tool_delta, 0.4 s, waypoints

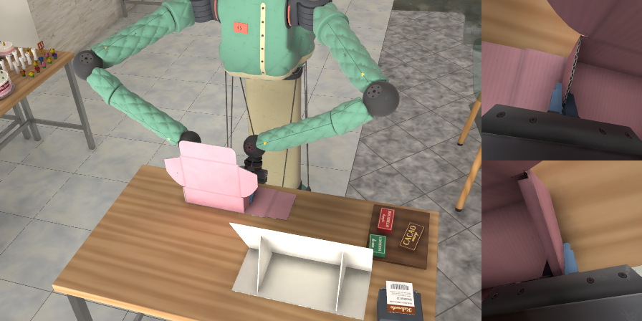R -267 1330 1601, -1 100 0, -94 -1 34, 10. L -50 1328 1495, -15 90 -42, -94 0 33, 2. Base. Camera 1346, -4 61 79, 100 6 0

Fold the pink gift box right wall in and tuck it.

R499498507500500501490 L499499503501501499523 B500500500
